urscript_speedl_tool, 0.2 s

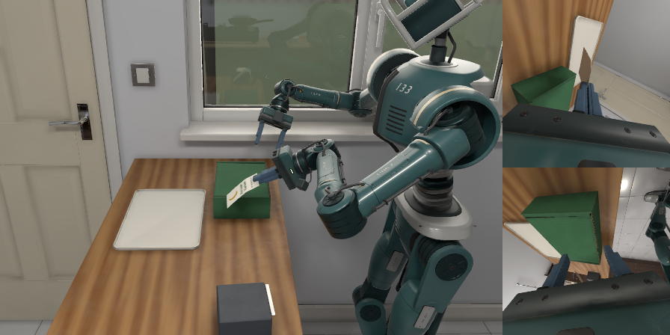R 64 612 1509, -29 80 -53, 94 35 2, 65. L 26 589 1191, -87 47 17, -48 -88 -4, 0. Base. Camera 765, 1 42 91, 100 -1 0

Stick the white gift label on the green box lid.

speedl(in_tool([0.000, 0.000, 0.000, 0.00, 0.00, 0.00]), a=5) # right
rq_move(105) # right
speedl(in_tool([-0.207, -0.001, 0.046, -0.02, -0.01, 0.04]), a=5) # left
rq_move(247) # left
set_base([0.000, 0.000, 0.00])
